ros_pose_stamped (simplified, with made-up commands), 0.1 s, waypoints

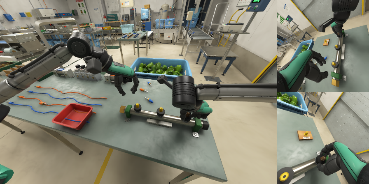R 453 -101 81, 2 -2 -100, 67 -75 2, 28, tips 16 25 124, 24 69 125, 6 68 124, -10 40 62, -21 39 56. L 457 155 173, 0 0 -100, -63 77 0, 26, tips 15 -27 125, 24 -67 125, 7 -68 125, -10 -40 66, -21 -39 60. Base. Head 15 29. Camera 182 24 425, 72 23 -65, 25 -97 -5
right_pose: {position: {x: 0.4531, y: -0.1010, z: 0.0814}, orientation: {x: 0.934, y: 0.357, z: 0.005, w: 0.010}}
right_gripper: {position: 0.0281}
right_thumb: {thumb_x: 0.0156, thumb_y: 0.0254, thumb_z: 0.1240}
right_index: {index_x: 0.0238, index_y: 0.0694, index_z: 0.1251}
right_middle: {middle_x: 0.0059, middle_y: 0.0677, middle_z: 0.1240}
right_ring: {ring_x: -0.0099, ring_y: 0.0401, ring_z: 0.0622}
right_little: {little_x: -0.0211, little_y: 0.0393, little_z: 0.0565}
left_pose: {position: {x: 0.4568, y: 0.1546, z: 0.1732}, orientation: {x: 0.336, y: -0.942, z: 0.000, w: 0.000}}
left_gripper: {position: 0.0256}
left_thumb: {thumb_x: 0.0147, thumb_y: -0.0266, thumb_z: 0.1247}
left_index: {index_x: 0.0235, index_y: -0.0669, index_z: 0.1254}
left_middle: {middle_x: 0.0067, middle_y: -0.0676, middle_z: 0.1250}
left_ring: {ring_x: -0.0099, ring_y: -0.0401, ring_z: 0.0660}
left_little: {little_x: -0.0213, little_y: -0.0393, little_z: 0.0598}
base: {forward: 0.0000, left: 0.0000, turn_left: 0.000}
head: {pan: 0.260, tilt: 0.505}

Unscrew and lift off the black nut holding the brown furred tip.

right_pose: {position: {x: 0.4528, y: -0.1008, z: 0.0834}, orientation: {x: 0.929, y: 0.369, z: 0.005, w: 0.010}}
right_gripper: {position: 0.0134}
right_thumb: {thumb_x: 0.0186, thumb_y: 0.0572, thumb_z: 0.1118}
right_index: {index_x: 0.0217, index_y: 0.0522, index_z: 0.1202}
right_middle: {middle_x: 0.0055, middle_y: 0.0555, middle_z: 0.1196}
right_ring: {ring_x: -0.0098, ring_y: 0.0400, ring_z: 0.0582}
right_little: {little_x: -0.0208, little_y: 0.0394, little_z: 0.0535}
left_pose: {position: {x: 0.4571, y: 0.1542, z: 0.1741}, orientation: {x: 0.336, y: -0.942, z: 0.004, w: -0.001}}
left_gripper: {position: 0.0258}
left_thumb: {thumb_x: 0.0148, thumb_y: -0.0266, thumb_z: 0.1247}
left_index: {index_x: 0.0233, index_y: -0.0670, index_z: 0.1253}
left_middle: {middle_x: 0.0068, middle_y: -0.0678, middle_z: 0.1251}
left_ring: {ring_x: -0.0099, ring_y: -0.0401, ring_z: 0.0653}
left_little: {little_x: -0.0210, little_y: -0.0393, little_z: 0.0589}
base: {forward: 0.0004, left: -0.0001, turn_left: 0.001}
head: {pan: 0.253, tilt: 0.489}
